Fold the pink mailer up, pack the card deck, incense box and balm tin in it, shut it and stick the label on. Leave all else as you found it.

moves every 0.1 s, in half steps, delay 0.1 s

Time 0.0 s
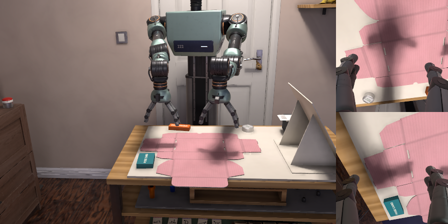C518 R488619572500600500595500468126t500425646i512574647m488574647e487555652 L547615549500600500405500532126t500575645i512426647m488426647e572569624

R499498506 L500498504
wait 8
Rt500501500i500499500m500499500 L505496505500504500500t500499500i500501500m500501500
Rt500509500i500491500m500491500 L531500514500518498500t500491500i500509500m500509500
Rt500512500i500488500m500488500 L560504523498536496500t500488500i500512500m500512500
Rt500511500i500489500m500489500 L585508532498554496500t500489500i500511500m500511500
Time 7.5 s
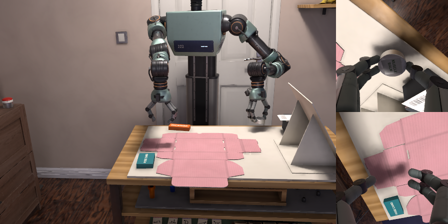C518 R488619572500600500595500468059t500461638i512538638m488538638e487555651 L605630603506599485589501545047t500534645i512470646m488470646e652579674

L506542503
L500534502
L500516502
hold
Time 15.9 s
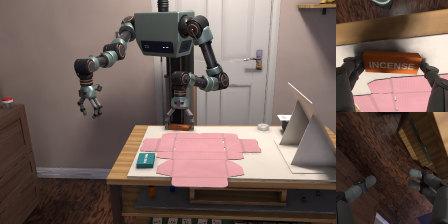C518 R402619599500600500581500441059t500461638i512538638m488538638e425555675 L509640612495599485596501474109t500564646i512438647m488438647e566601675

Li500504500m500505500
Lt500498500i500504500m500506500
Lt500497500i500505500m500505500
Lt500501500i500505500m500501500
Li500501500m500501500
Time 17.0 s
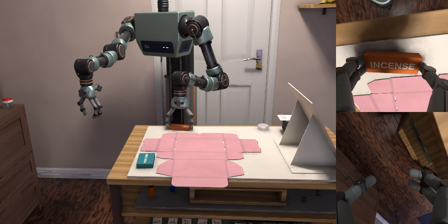C518 R402619599500600500581500441059t500461638i512538638m488538638e425555675 L509640612495599485596501474099t500560646i512443647m488443647e566601675

R429498554 L491448473500482500500
R418498565 L483460444500466500500
R411500568500504498500 L476478417500450500500
R424504565500510496500 L473490406500442500500
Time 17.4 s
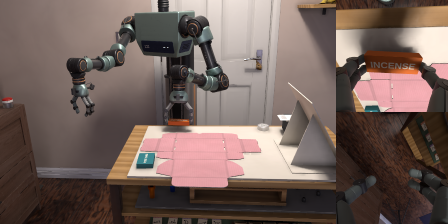C518 R389618609500600500581500441059t500461638i512538638m488538638e421565682 L507631605497599484599501486099t500560646i512444647m488444647e563601666

R461512558502526486500 L473496402500440500500
R500518548503544478500 L475496404500440500500
R526520535503556474500 L475496404498440500500
R536518522503558472500 L475494404498438500500
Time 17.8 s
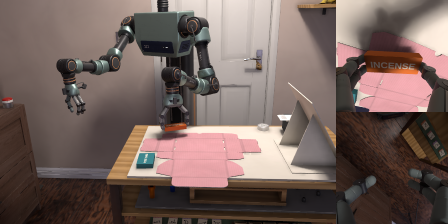C518 R380621620509600500569494428059t500461638i512538638m488538638e414573689 L502630585504599486596501529099t500560646i512444647m488444647e548600650

R535516514504558470500 L475494404498440500500
R533514508504558470500 L473496402498440500500
R530514504503558472500 L474496410498444500500
R526510499503558472500 L479496419498450500500
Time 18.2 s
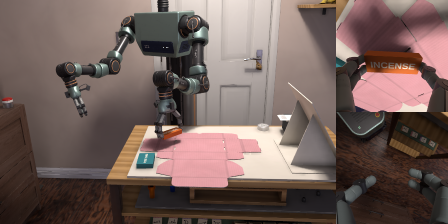C518 R386625623526596495536486408059t500461638i512538638m488538638e413577694 L497630567509599488578500563099t500560646i512444647m488444647e533593635

R523508497502560470500 L485496438498464500500
R515504492501558472500 L490496463498478500500
R511506489502560470500 L494496483498488502500
R506504487502558470500
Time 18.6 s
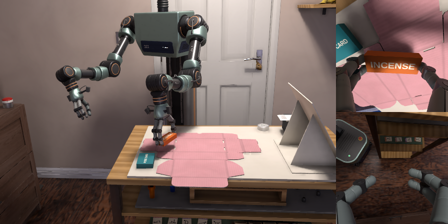C518 R392627622541590483492485401059t500461638i512538638m488538638e412582699 L493630551513599492554500584099t500560646i512444647m488444647e523583625

R498504486503558472500 L502498502
R492502483503558472500
R486504482501558472500
R482504484501554474500
